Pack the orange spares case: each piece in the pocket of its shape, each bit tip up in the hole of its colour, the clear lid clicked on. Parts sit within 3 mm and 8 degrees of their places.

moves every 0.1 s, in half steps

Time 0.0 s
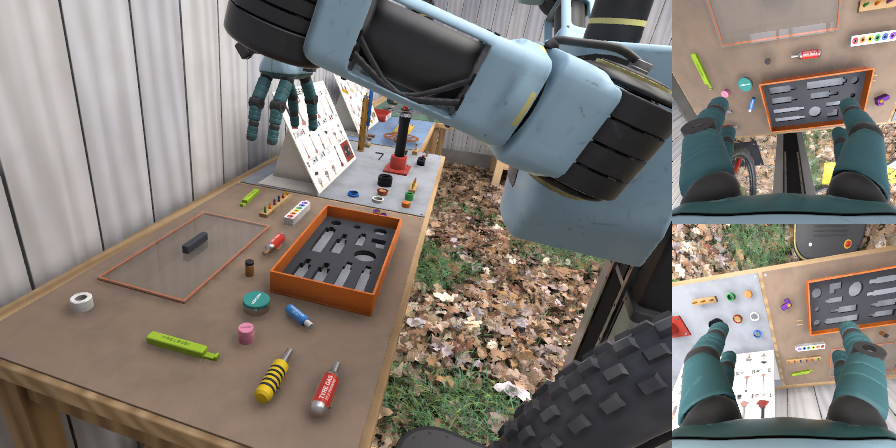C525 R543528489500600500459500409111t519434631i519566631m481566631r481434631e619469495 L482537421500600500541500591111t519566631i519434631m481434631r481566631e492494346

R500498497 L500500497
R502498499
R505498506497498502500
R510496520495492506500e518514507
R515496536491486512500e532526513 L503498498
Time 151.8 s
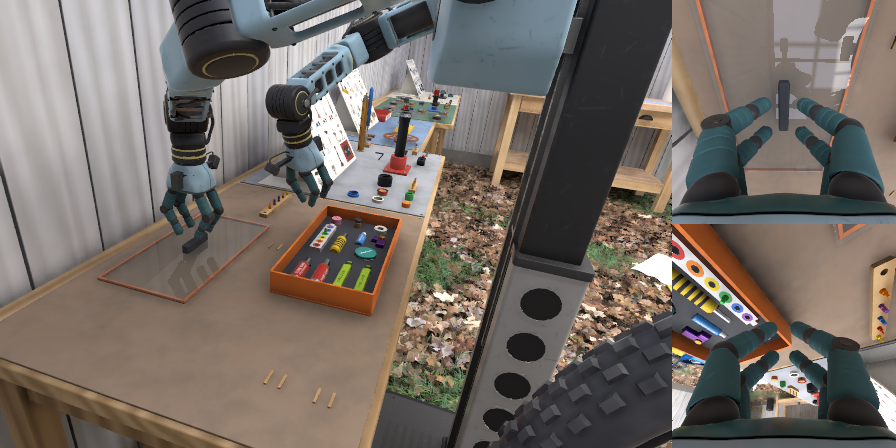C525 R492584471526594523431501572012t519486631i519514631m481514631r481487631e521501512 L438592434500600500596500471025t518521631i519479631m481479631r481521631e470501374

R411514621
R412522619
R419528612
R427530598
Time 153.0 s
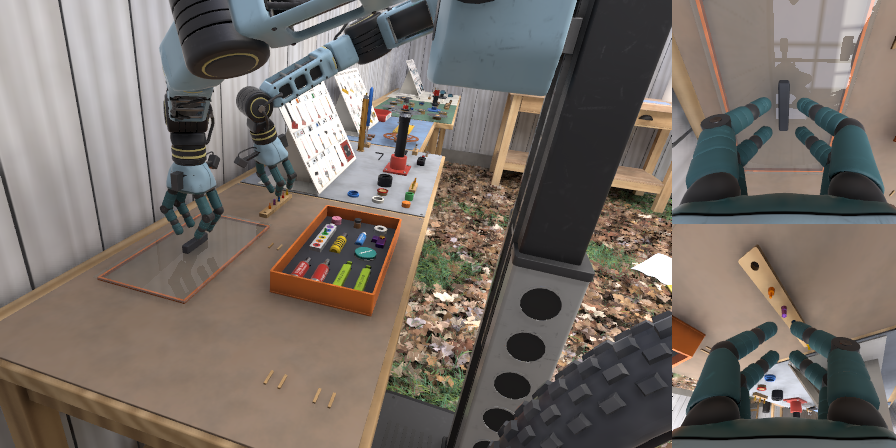C525 R472591498525594523431500573012t519486631i519514631m481514631r481487631e520501511 L438592434500600500596500471025t518521631i519479631m481479631r481521631e470501374

R502510499
R502522499t500504500i500495500m500496500r500504500
R502532499
R502534499t500504500m500496500
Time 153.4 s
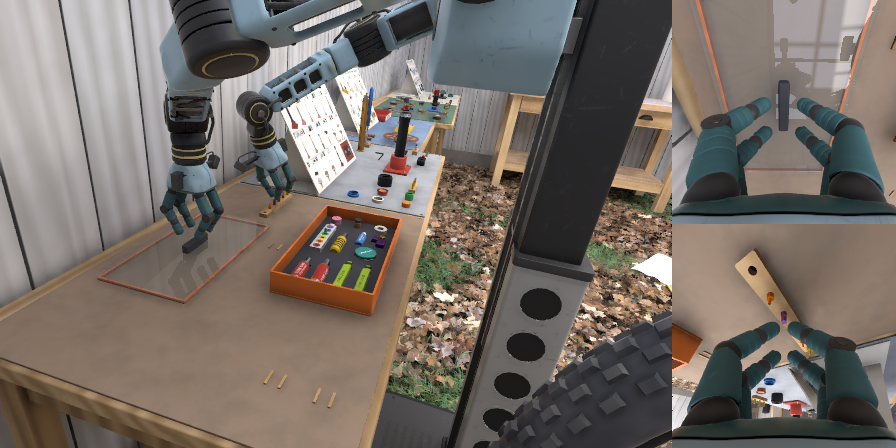C525 R472594498525594523431500573005t519489631i519511631m481511631r481489631e520503509 L438592434500600500596500471025t518521631i519479631m481479631r481521631e470501374

R502524499t500504500i500495500m500496500r500504500
Rt500504500i500495500m500496500r500504500
R502504499t500499500i500501500m500496500r500504500
Rt500499500m500496501r500504501
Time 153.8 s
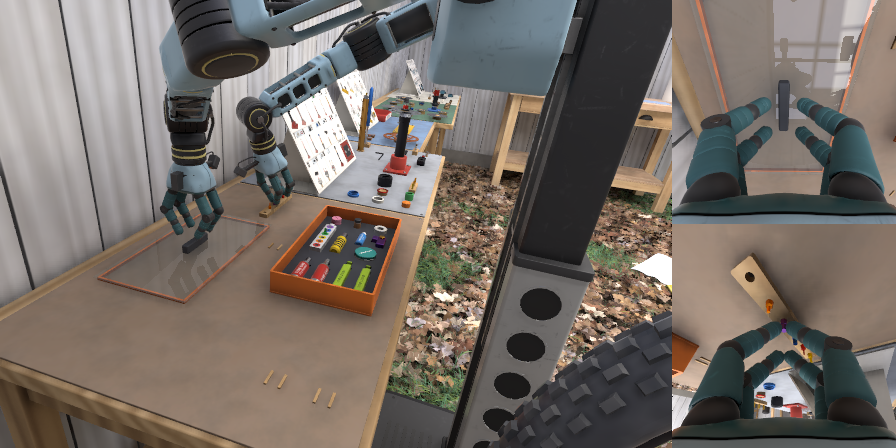C525 R472597498525594523431500573004t519490631i519510632m481507631r481493631e520504507 L438592434500600500596500471025t518521631i519479631m481479631r481521631e470501374

Rt500502499i500496498m500499499r500501499
hold
R503496500t500503499
R503492500m500499499
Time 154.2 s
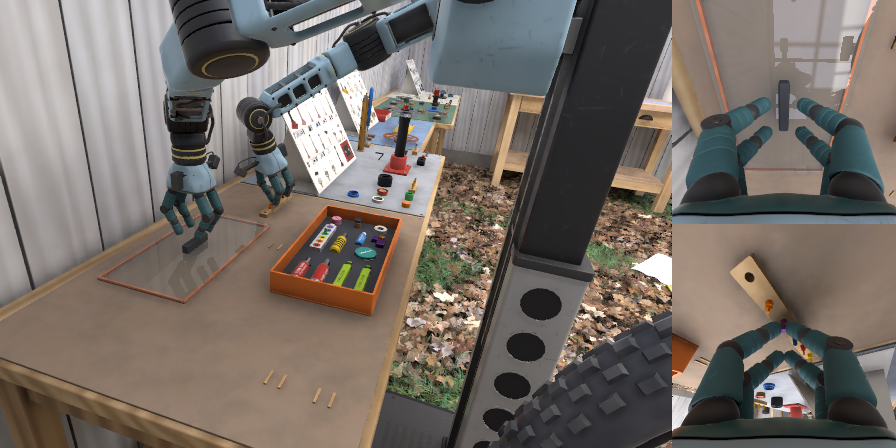C525 R472597498525594523431500573002t519490631i519509631m481507630r481493630e520504507 L438592434500600500596500471025t518521631i519479631m481479631r481521631e470501374

R502484499
R503478498
R510470490
R523462480
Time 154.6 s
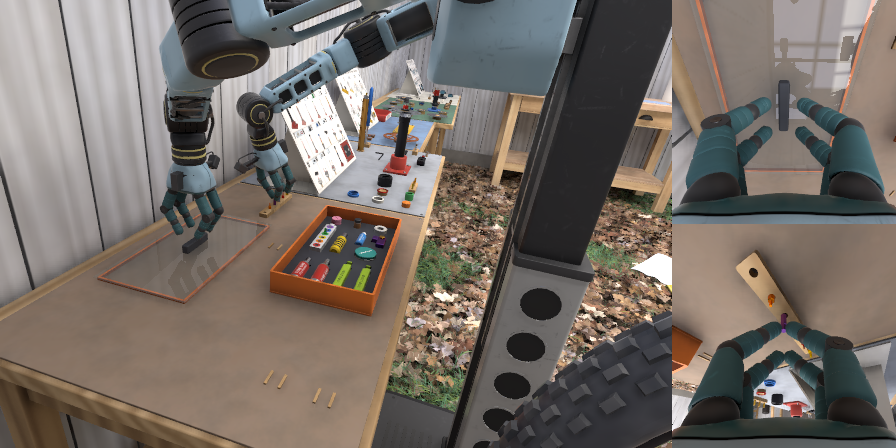C525 R472594497524594523431500573002t519490631i519509631m481507630r481493630e520503509 L438592434500600500596500471025t518521631i519479631m481479631r481521631e470501374

R541450461
R560438444502500499500
R579434425
R593440411
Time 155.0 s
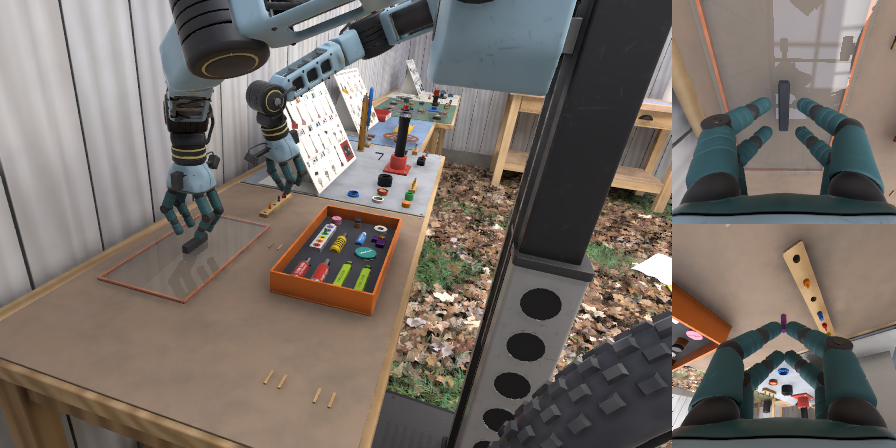C525 R481585489524594524431499573002t519490631i519509631m481507630r481493630e522499515 L438592434500600500596500471025t518521631i519479631m481479631r481521631e470501374

R603456401
R608474398500500497500
R607488399
R601498405499498498500
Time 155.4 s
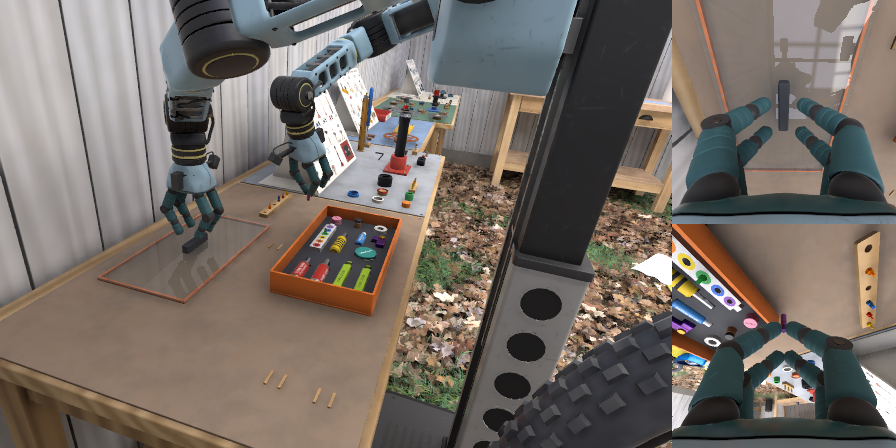C525 R496581474524594524431499572002t519490631i519509631m481507630r481493630e524498518 L438592434500600500596500471025t518521631i519479631m481479631r481521631e470501374

R588508418
R572518433
R551522454
R533524470
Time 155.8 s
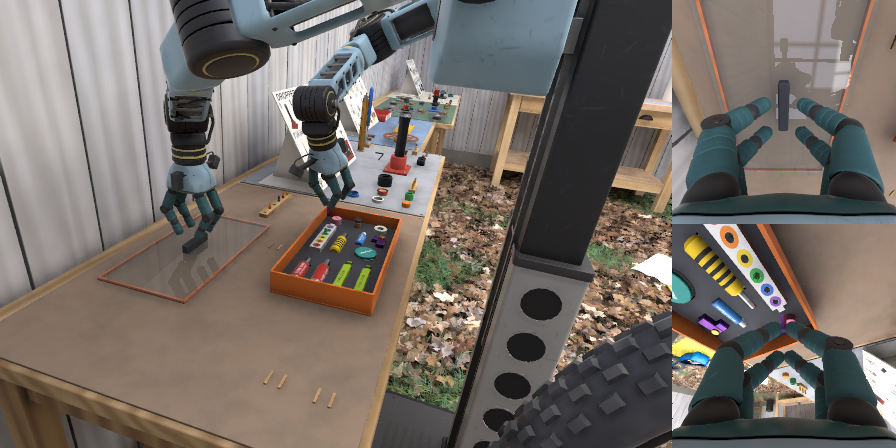C525 R507583464524594524430499572002t519490631i519509631m481507630r481493630e523502515 L438592434500600500596500471025t518521631i519479631m481479631r481521631e470501374

hold
R508510494499500498500
hold
hold
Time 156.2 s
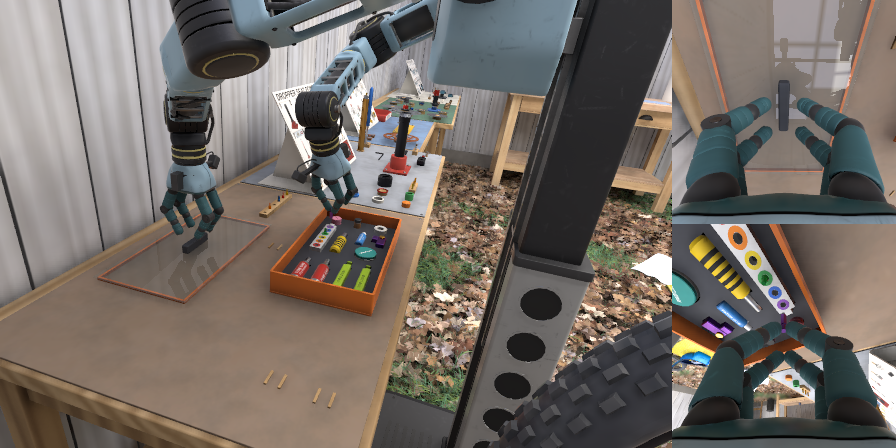C525 R508585463525594524430500572002t519490631i519509631m481507630r481493630e523503514 L438592434500600500596500471025t518521631i519479631m481479631r481521631e470501374

hold
R502504499502500499500
R502512499502500496500
R502522499504500495500
R502528499504502495500
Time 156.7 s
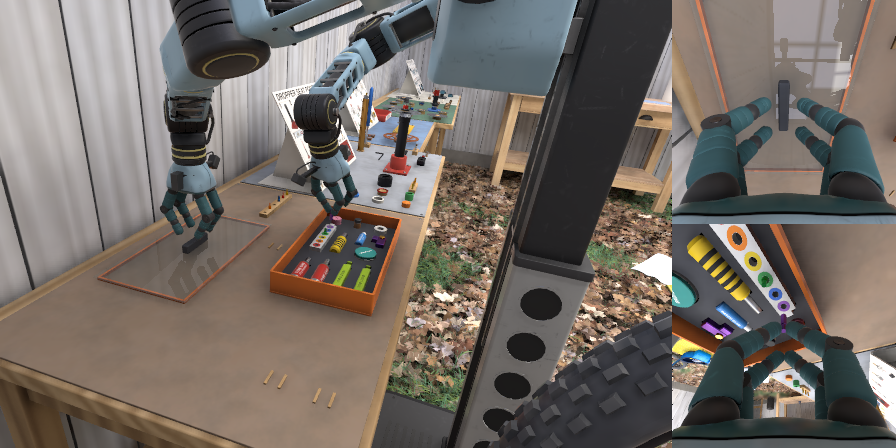C525 R508586463526593525430501572002t519490631i519509631m481507630r481493630e523504512 L438592434500600500596500471025t518521631i519479631m481479631r481521631e470501374

R503530500
R503526500
hold
hold
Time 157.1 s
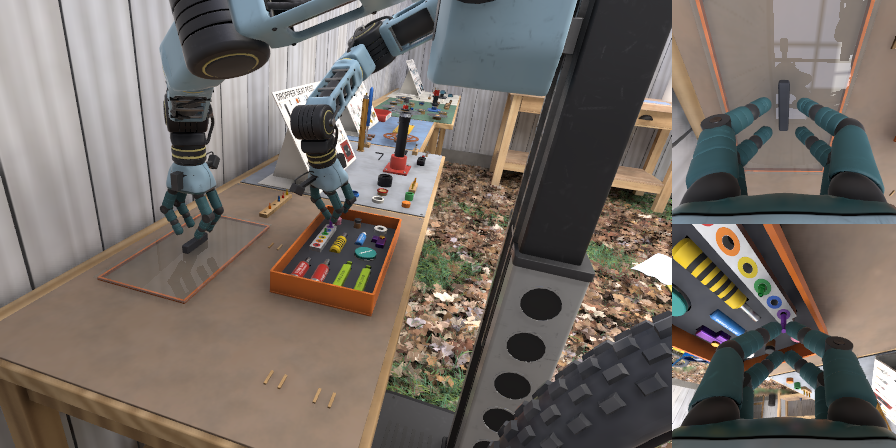C525 R508591463528593526431501572002t519490631i519509631m481507630r481493630e523506510 L438592434500600500596500471025t518521631i519479631m481479631r481521631e470501374

hold
hold
R502496499
R502490499
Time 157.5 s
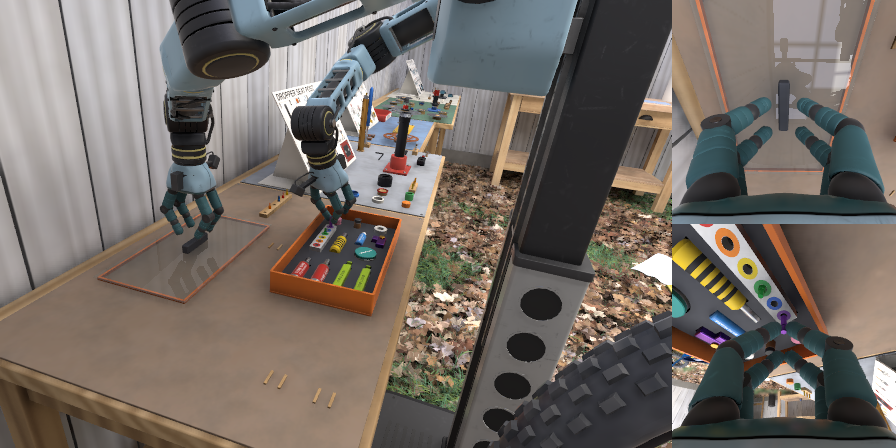C525 R508591463528593526431501572002t519490631i519509631m481507630r481493630e523506510 L438592434500600500596500471025t518521631i519479631m481479631r481521631e470501374

R502482499
R503474500
R503474500
R501478502
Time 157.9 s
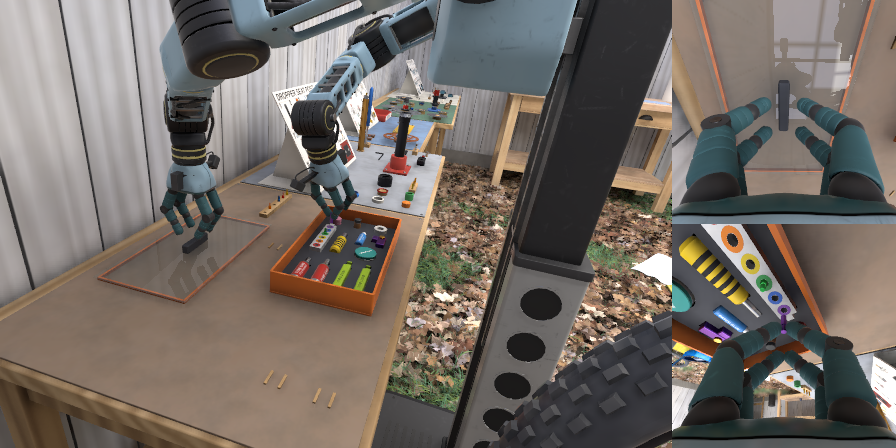C525 R508588463528593525431501572002t519490631i519509631m481507630r481493630e523505512 L438592434500600500596500471025t518521631i519479631m481479631r481521631e470501374

R502486499
hold
R502496499
hold
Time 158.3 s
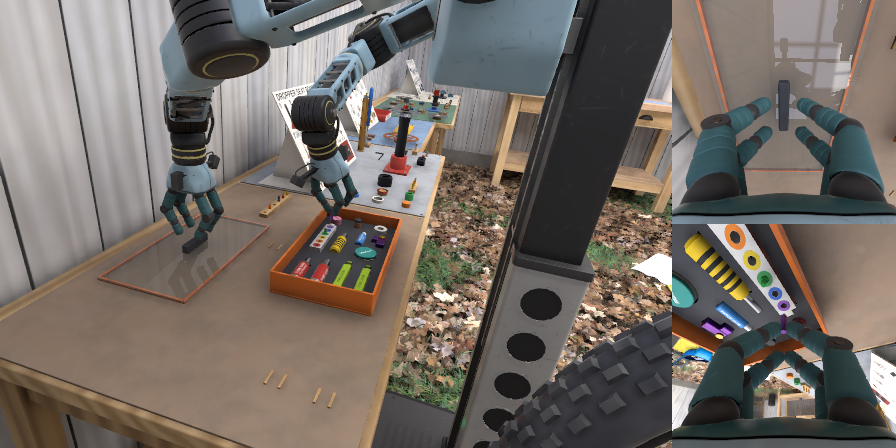C525 R508586463528593526431501572002t519490631i519509631m481507630r481493630e523504512 L438592434500600500596500471025t518521631i519479631m481479631r481521631e470501374

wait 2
R502504499
R502510499502500499500
R502520499
R502526499503498500500
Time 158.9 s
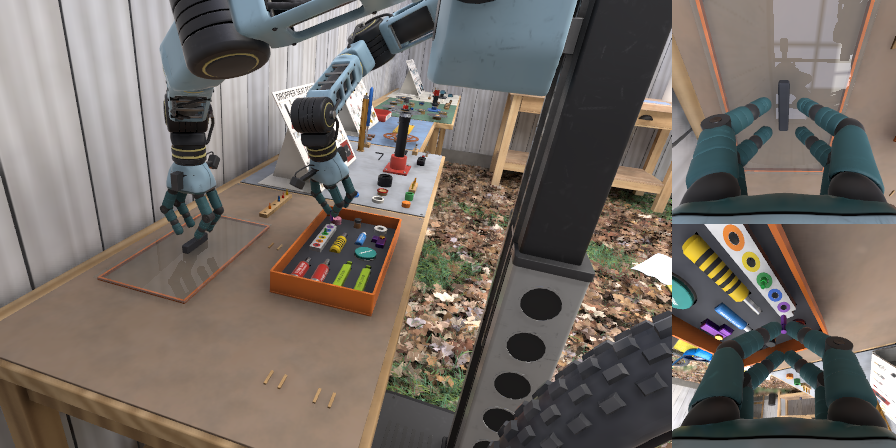C525 R508587463528592526431501572002t519490631i519509631m481507630r481493630e522505511 L438592434500600500596500471025t518521631i519479631m481479631r481521631e470501374

R502526499
R501522502
hold
hold
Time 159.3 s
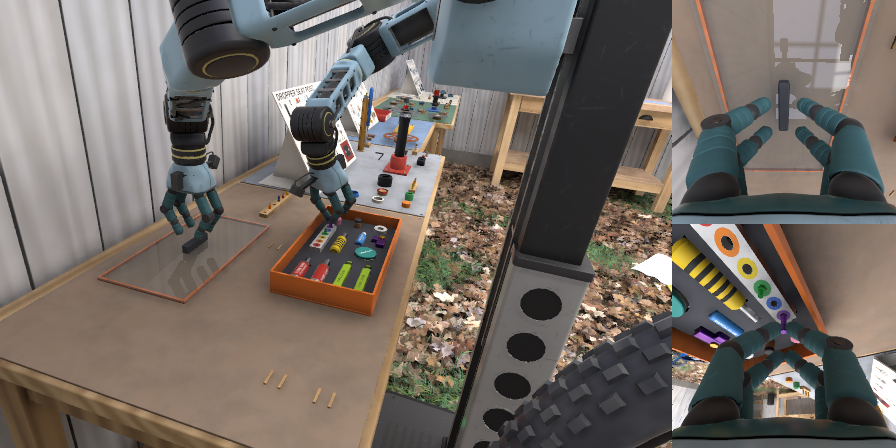C525 R508591463528592527430500572002t519490631i519509631m481507630r481493630e522506510 L438592434500600500596500471025t518521631i519479631m481479631r481521631e470501374

hold
R502502499
hold
hold
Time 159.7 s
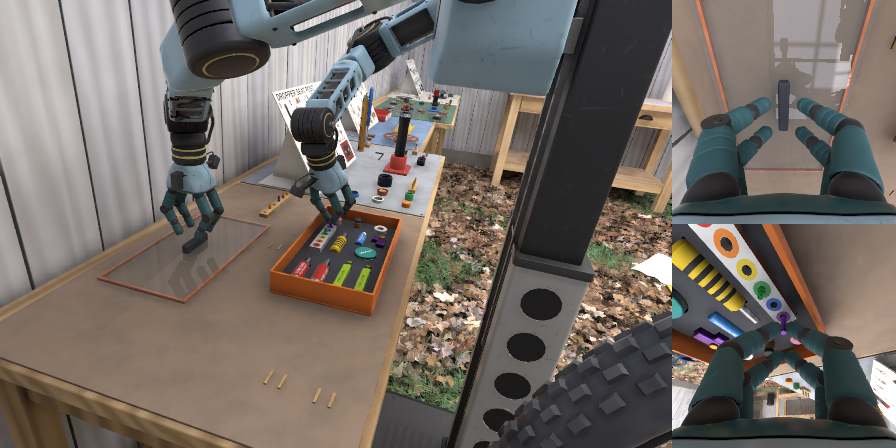C525 R508591463527592527430500572002t519491631i519509631m481507630r481493630e522506510 L438592434500600500596500471025t518521631i519479631m481479631r481521631e470501374

R503496500
R503490500
R503482500
R502474499
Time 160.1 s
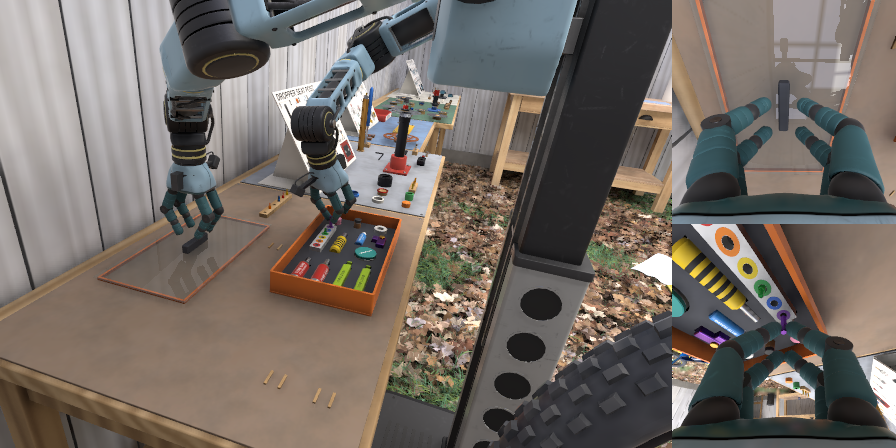C525 R508590463527592527430500572002t519491631i519509631m481507630r481493630e522506510 L438592434500600500596500471025t518521631i519479631m481479631r481521631e470501374

R502474499
R502478499
R501486502
hold
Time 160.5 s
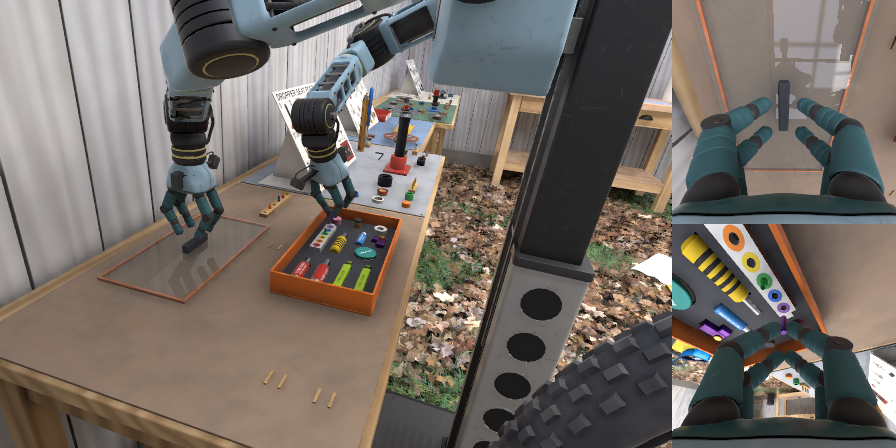C525 R508587463527592527430500572002t519491631i519509631m481507630r481493630e522504511 L438592434500600500596500471025t518521631i519479631m481479631r481521631e470501374

hold
hold
hold
R502504499499502498500
R502510499500502497500
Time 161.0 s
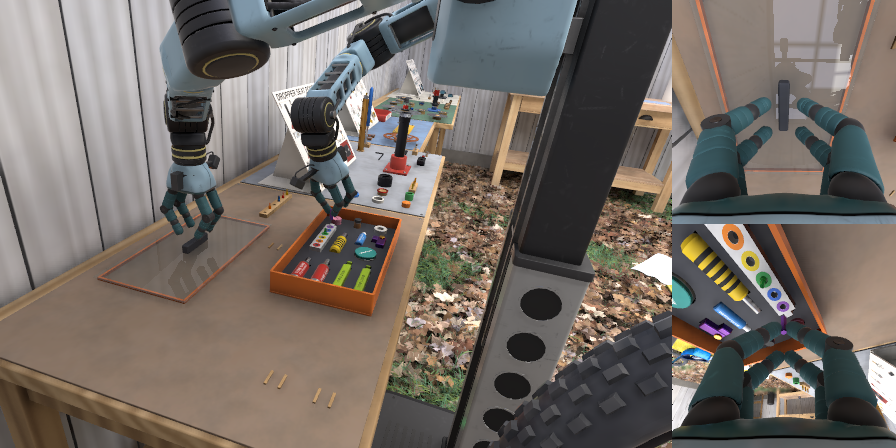C525 R508587463528592527431500572002t519491631i519509631m481507630r481493630e522504511 L438592434500600500596500471025t518521631i519479631m481479631r481521631e470501374

R502518499
R503524498
R502524499
R502520499
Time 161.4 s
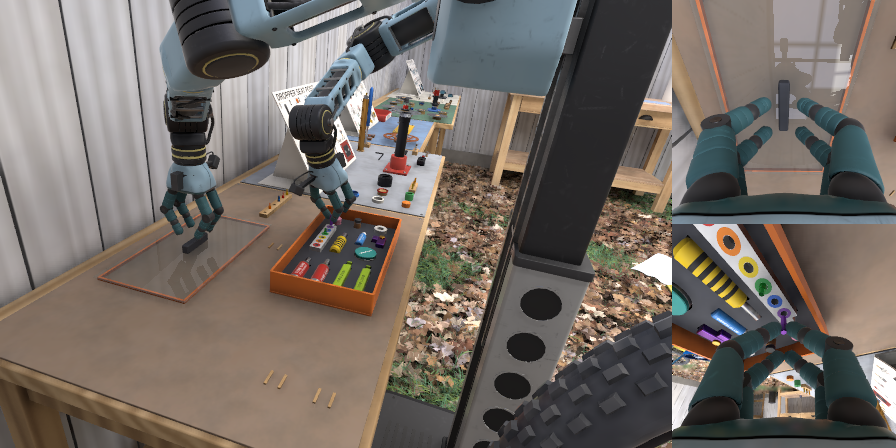C525 R508590463529592527431501572002t519491631i519509631m481507630r481493630e522506510 L438592434500600500596500471025t518521631i519479631m481479631r481521631e470501374

R502514499500500500500
hold
hold
R503500500
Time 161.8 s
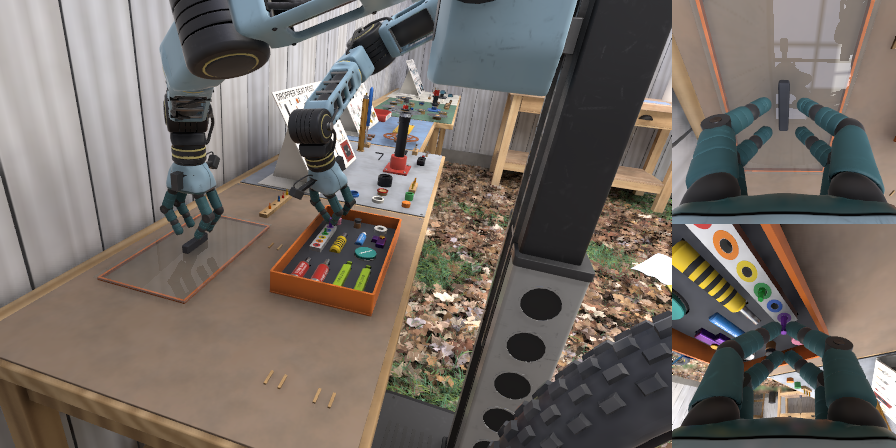C525 R508592463529592527431501572002t519491631i519509631m481507630r481493630e522507509 L438592434500600500596500471025t518521631i519479631m481479631r481521631e470501374

hold
hold
R500504500
R502508499t500502500i500497499r500501500
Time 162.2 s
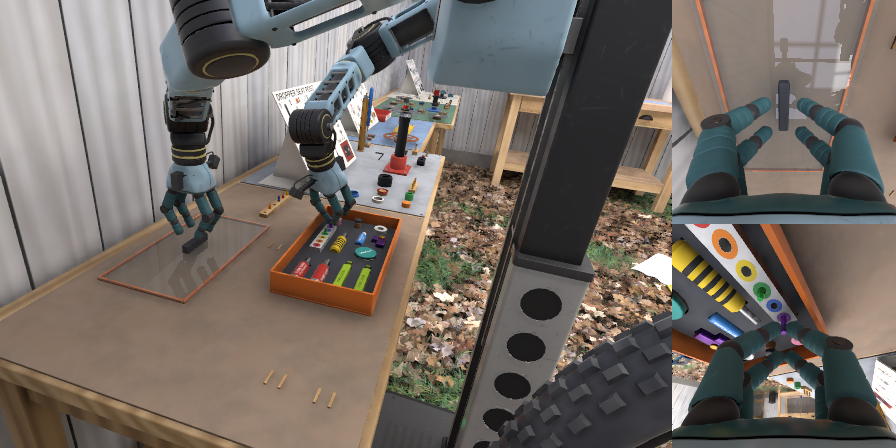C525 R508592463529592527431501572002t519491631i519509631m481507630r481493630e522507509 L438592434500600500596500471025t518521631i519479631m481479631r481521631e470501374

R502510499t500501500i500499500
R502508499t500499500i500501500m500501500r500499500
Rt500497500i500503500m500504500r500497500
Rt500496500i500504500r500496500
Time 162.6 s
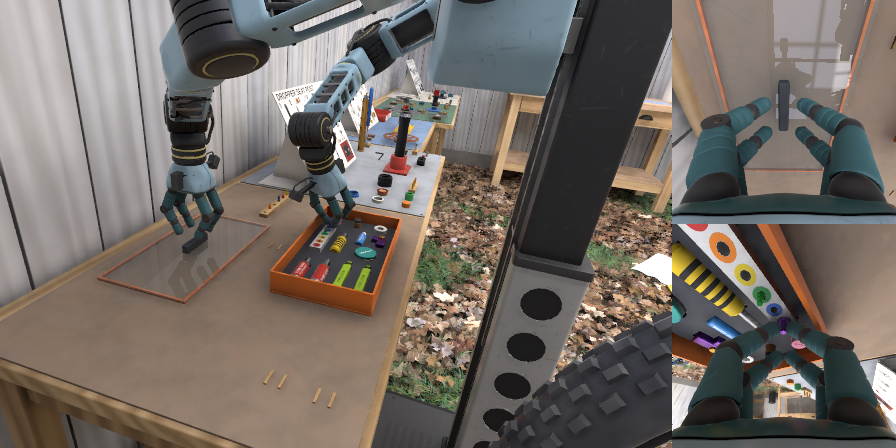C525 R508593463529592527431501572005t519489631i519511631m481509630r481491630e522507508 L438592434500600500596500471025t518521631i519479631m481479631r481521631e470501374

hold
R503498500i500503500m500502500
R503486500t500498500i500503500
R501472502t500500499r500499500
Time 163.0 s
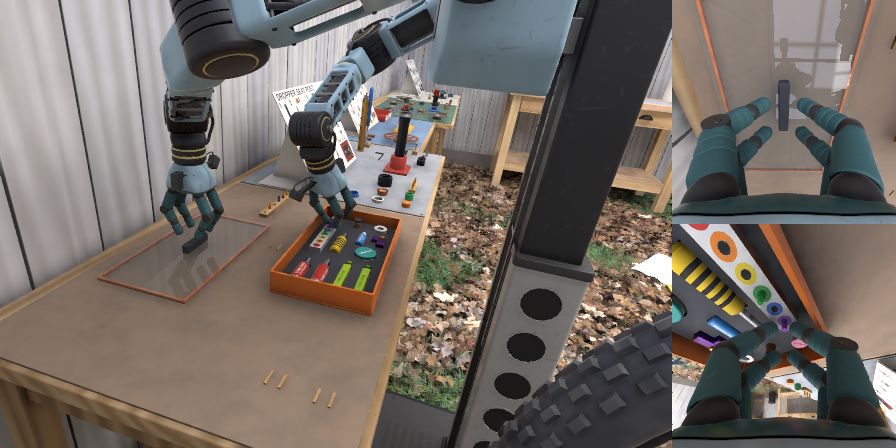C525 R508592463529592527431501572012t519486631i519514631m481512630r481489631e522507509 L438592434500600500596500471025t518521631i519479631m481479631r481521631e470501374

R498452504m500502500r500498500
R493442510
R479448529t500500501
R463462548500500500500i500499500r500499501
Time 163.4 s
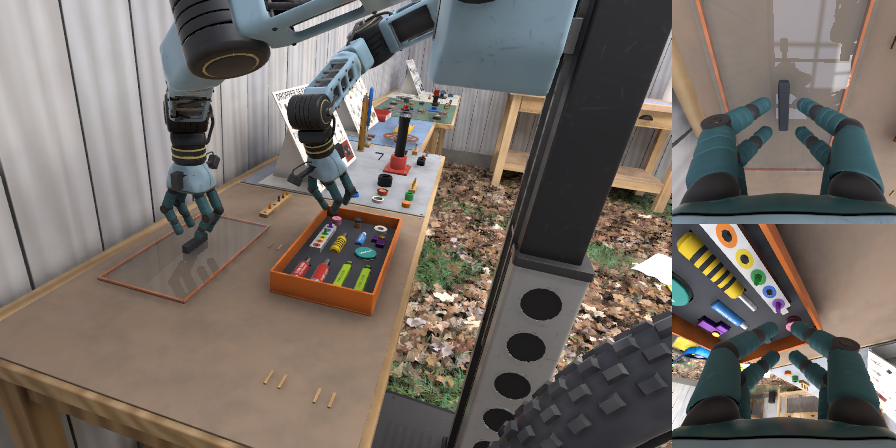C525 R506585465529592527431501572012t519486631i519515631m481513630r481487631e522503512 L438592434500600500596500471025t518521631i519479631m481479631r481521631e470501374

R443478571498500501500m500501501
R429490589
R417498606498502504500r500499500
R410504613498502504500
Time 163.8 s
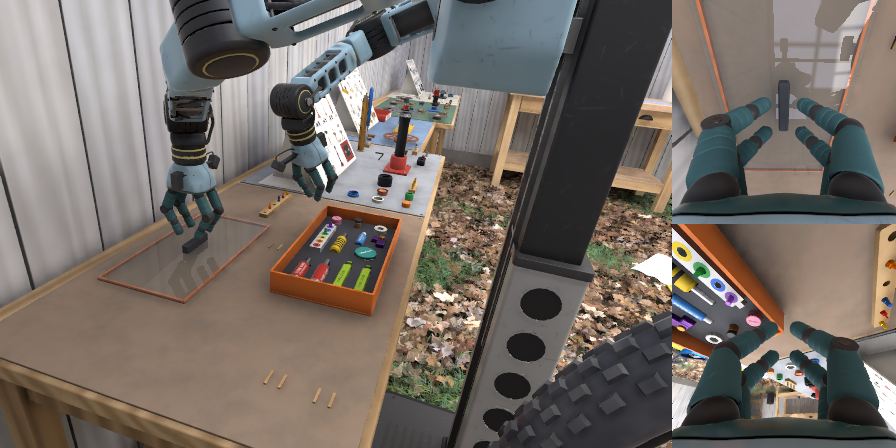C525 R495583478528592525431501573011t519486632i519514631m481514631r481486631e523499516 L438592434500600500596500471025t518521631i519479631m481479631r481521631e470501374

R407512619496502505500
R407522616
R415530607498500507500
R425534597
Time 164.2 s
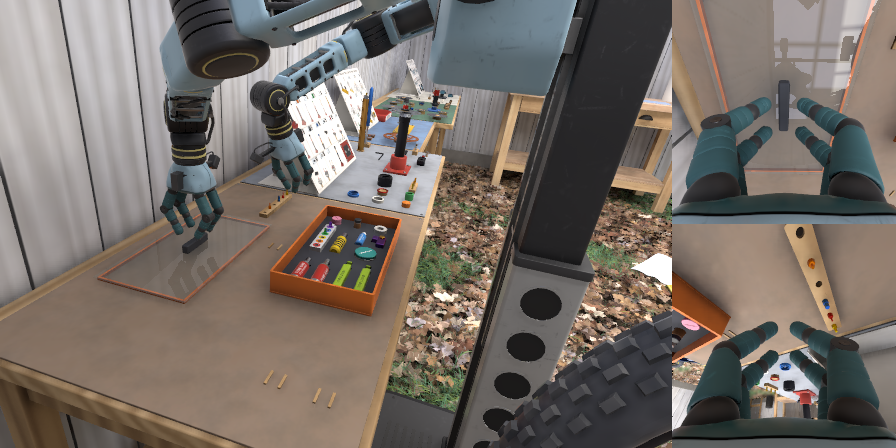C525 R481587495527593523432502574011t519486632i519514631m481514631r481486631e524498518 L438592434500600500596500471025t518521631i519479631m481479631r481521631e470501374

R441530575
R457524555
R476516531
hold
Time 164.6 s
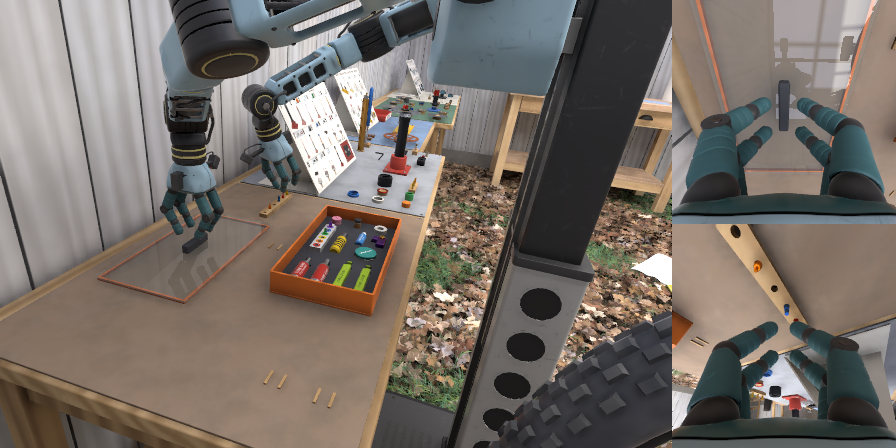C525 R474590504526594523432501573011t519486632i519514631m481514631r481486631e522500514 L438592434500600500596500471025t518521631i519479631m481479631r481521631e470501374

R498504504500500503500
hold
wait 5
R500498497
hold
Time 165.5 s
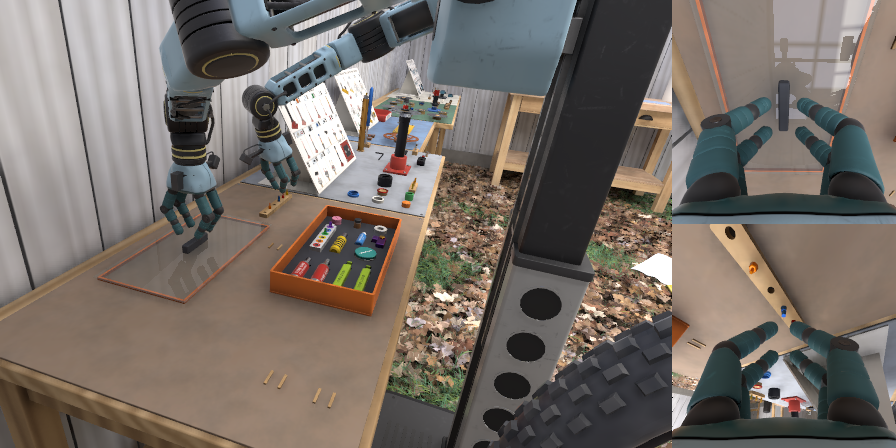C525 R474591504525594523432500573011t519486632i519514631m481514631r481486631e522500514 L438592434500600500596500471025t518521631i519479631m481479631r481521631e470501374

hold
R503498498
hold
hold
R503504500
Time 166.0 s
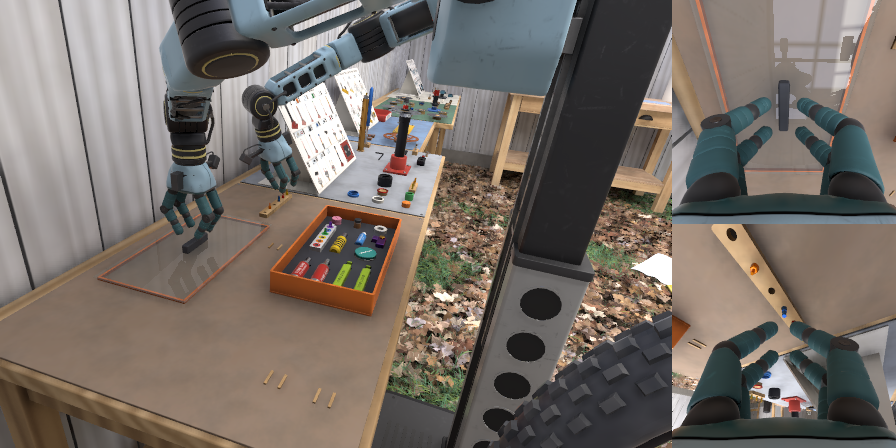C525 R474591504525594523432500573011t519486632i519514631m481514631r481486631e522500514 L438592434500600500596500471025t518521631i519479631m481479631r481521631e470501374

R503512500
R503522500
R503528500t500506500i500495500m500494500r500505500
R502528499501498502500
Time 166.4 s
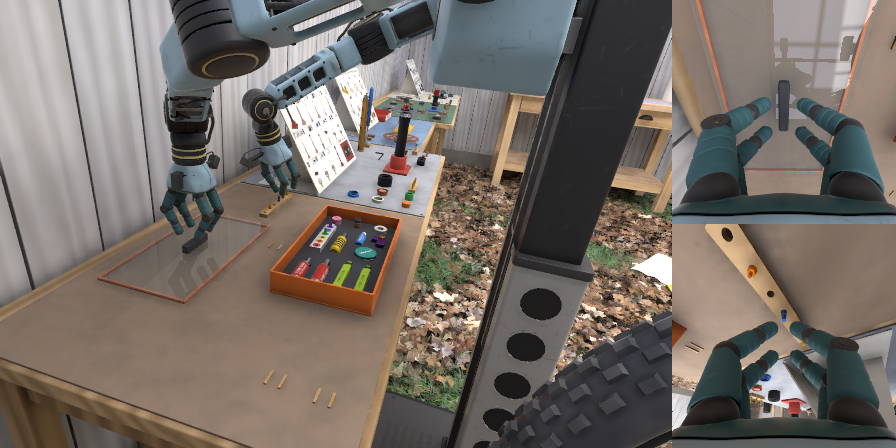C525 R474593504525594523432501573011t519486632i519514631m481514631r481486631e522502513 L438592434500600500596500471025t518521631i519479631m481479631r481521631e470501374

R502524499t500506500i500495500m500494500r500505500
Rt500506500i500495500m500494500r500505500
Rt500501500i500499500m500495500r500505500
R503502500t500503499i500498499m500498499r500501500
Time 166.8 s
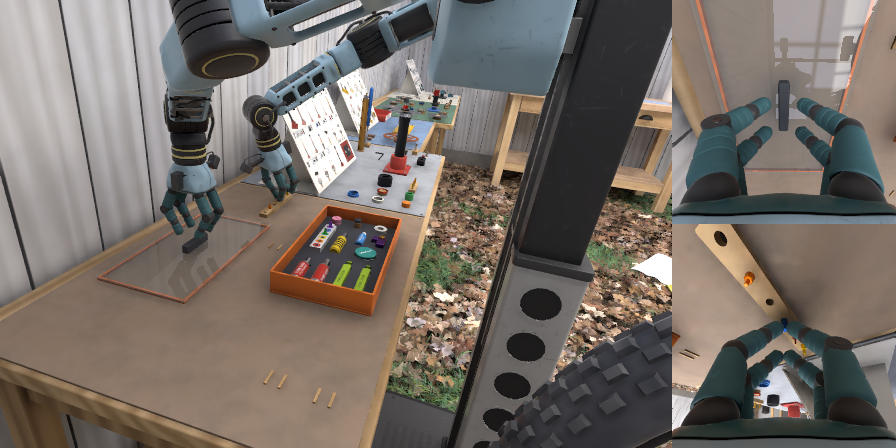C525 R474597504525594523432500573002t519492632i519510632m481507632r481492631e522503511 L438592434500600500596500471025t518521631i519479631m481479631r481521631e470501374

Rt500503498i500496498m500498498r500502499
Ri500495498
hold
hold
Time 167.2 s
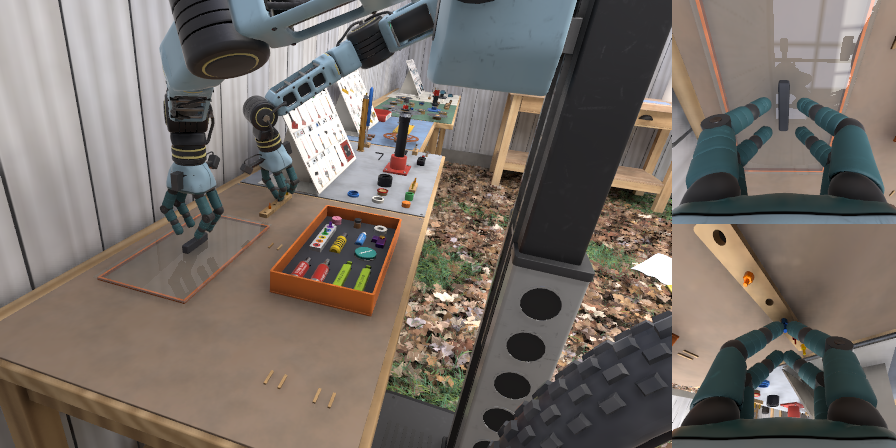C525 R474597504525594523431500573001t519493632i519510632m481506631r481493631e522503511 L438592434500600500596500471025t518521631i519479631m481479631r481521631e470501374

R502498499
R502496499
R502492499
R502484499
R503476498
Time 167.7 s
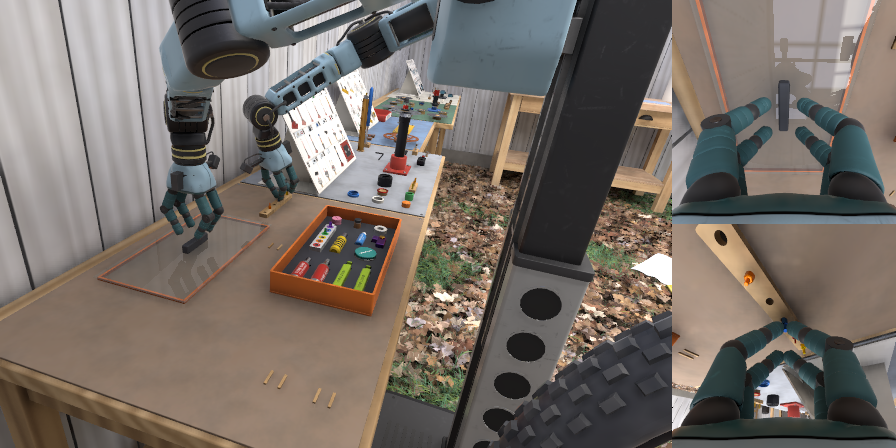C525 R474596504525594523431500573001t519493632i519510632m481506631r481493631e522503512 L438592434500600500596500471025t518521631i519479631m481479631r481521631e470501374

R510470487
R521464474
R538452451
R553438427
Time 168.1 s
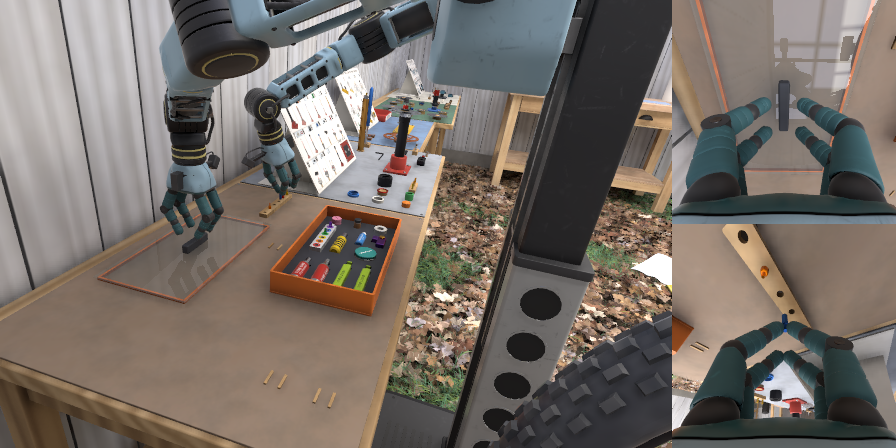C525 R475592502524594523431499573001t519493632i519510632m481506631r481493631e523500515 L438592434500600500596500471025t518521631i519479631m481479631r481521631e470501374

R572434403500500497500
R584440386
R593456371500498497500
R598474368
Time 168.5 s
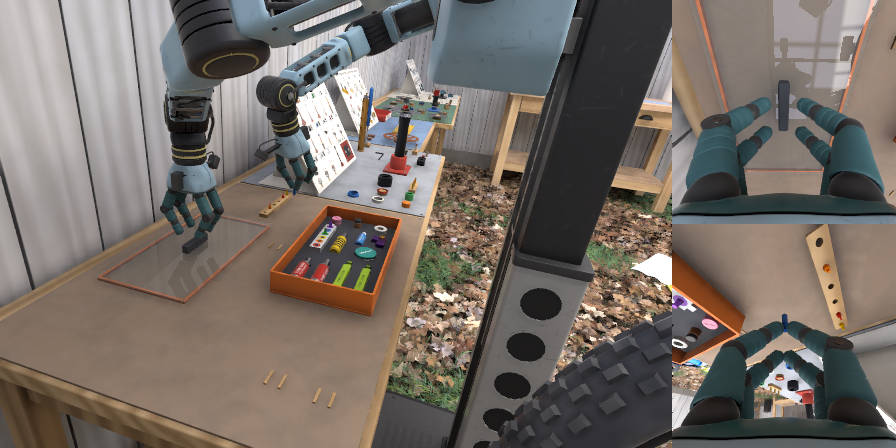C525 R487582486524594524431499572001t519493632i519510632m481506631r481493631e524497519 L438592434500600500596500471025t518521631i519479631m481479631r481521631e470501374

R596488369
R591496375
R582508390
R567516409499500498500
